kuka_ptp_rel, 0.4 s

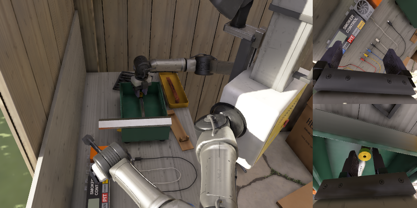R joints 66 10 -71 73 -118 96 74, 584 -7 87, 1 0 -100, -28 -96 0, 34. L joints 64 129 -74 137 -71 50 -6, 240 483 249, 40 -23 -89, -20 -97 16, 94. Torso joints 324. Base. Camera -161 768 965, 47 -58 -66, -74 -67 6

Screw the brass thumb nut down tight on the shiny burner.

R: PTP_REL {A1 3.33, A2 0.77, A3 -5.47, A4 -0.54, A5 5.43, A6 -3.33, A7 -45.29}
